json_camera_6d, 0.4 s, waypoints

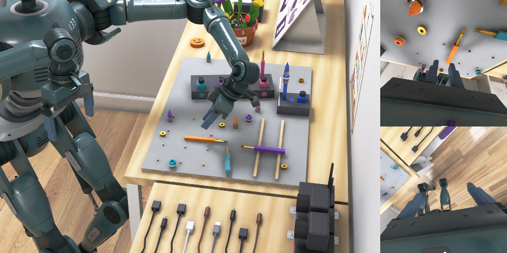R -281 -8 1497, 1 81 59, -60 47 -64, 110. L 49 -15 1868, -50 64 58, -15 59 -79, 26. Base. Camera 1967, -1 -81 -59
{"right": {"position": [-0.281, -0.008, 1.497], "rotation": [0.796, 0.353, -0.491, -0.605, 0.475, -0.639], "gripper": 0.110}, "left": {"position": [0.049, -0.015, 1.868], "rotation": [0.851, 0.485, 0.202, -0.150, 0.592, -0.792], "gripper": 0.026}, "base": [0.000, 0.000, 0.000]}

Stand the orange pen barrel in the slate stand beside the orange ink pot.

{"right": {"position": [-0.281, -0.008, 1.497], "rotation": [0.796, 0.353, -0.491, -0.605, 0.475, -0.639], "gripper": 0.110}, "left": {"position": [0.038, 0.009, 1.864], "rotation": [0.797, 0.548, 0.253, -0.155, 0.591, -0.791], "gripper": 0.026}, "base": [0.000, 0.000, 0.000]}
